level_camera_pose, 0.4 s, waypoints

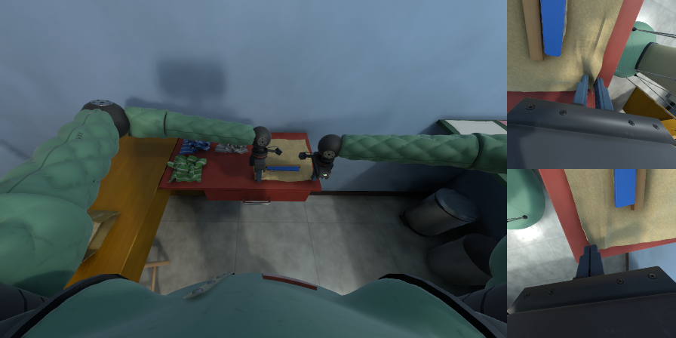R 279 641 449, 0 100 4, 1 -4 100, 0. L 25 656 459, -1 96 -27, -1 -27 -96, 14. Base. Head 0 52. Camera 1433, 0 79 62, 100 0 0
R570660362500600504501496600000 L506664365499596473499473404014 B500500500 E500500

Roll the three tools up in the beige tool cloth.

R570660362500600505501495600000 L506664366499596472499472404007 B500501500 E501500
